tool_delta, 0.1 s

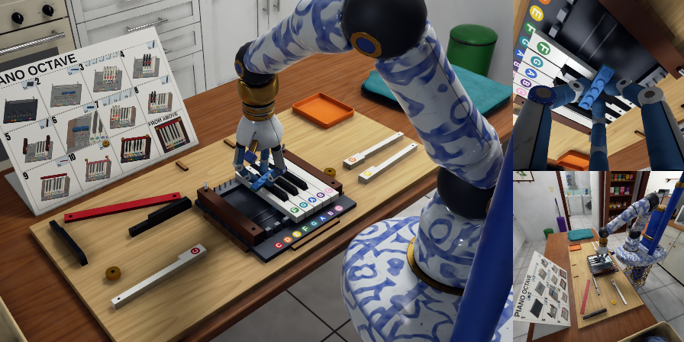R -1 661 885, 2 100 6, -75 -2 66, 18, tips 0 -19 147, 13 9 146, -14 9 146. Base. Camera 765, -1 59 81, 100 2 0

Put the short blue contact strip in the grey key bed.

R528482511501500514485t500508497i499496499m501496499 B500500500
